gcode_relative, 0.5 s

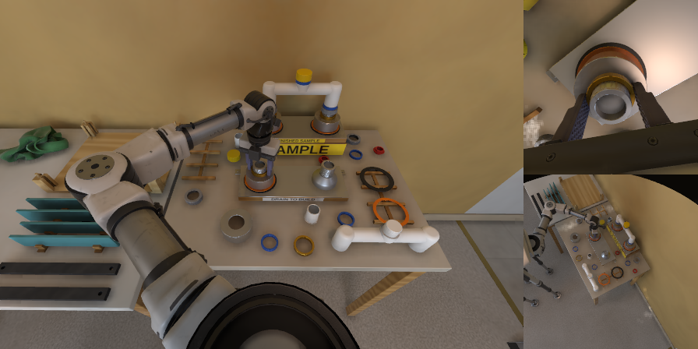R 739 72 884, 0 0 -100, -26 -96 0, 57. Base. Camera 248 9 1417, 66 8 -75, 11 -99 0

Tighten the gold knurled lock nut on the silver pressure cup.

G91 G1 X-0.1 Y-0.2 Z-0.3 A0.0 B0.1 C-8.3 S72.0
